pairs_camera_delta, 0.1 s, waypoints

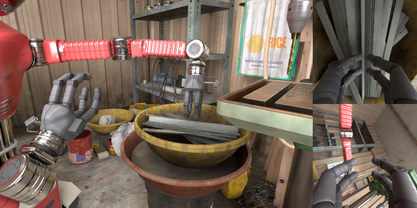R -176 -47 496, 25 -77 58, -23 -63 -74, 31, tips 19 -24 147, 18 24 146, -18 24 146, -18 -24 147. L 134 41 743, -7 99 8, -32 5 -94, 8, tips 18 12 146, 18 -12 146, -18 -12 146, -18 11 145. Camera 795, -1 -96 -29

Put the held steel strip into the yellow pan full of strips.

R: position x=+0 y=-1 z=+0 rotation rx=-0.1 ry=+0.1 rz=+0.1 thumb thumb_x=+0 thumb_y=+0 thumb_z=+0 index index_x=+0 index_y=+0 index_z=+0 middle middle_x=+0 middle_y=+0 middle_z=+0 ring ring_x=+0 ring_y=+0 ring_z=+0 | L: position x=+1 y=-60 z=-12 rotation rx=-0.5 ry=+0.0 rz=-0.1 grip=+29 thumb thumb_x=+0 thumb_y=+16 thumb_z=+1 index index_x=+0 index_y=-16 index_z=+1 middle middle_x=+0 middle_y=-16 middle_z=+1 ring ring_x=+0 ring_y=+17 ring_z=+1
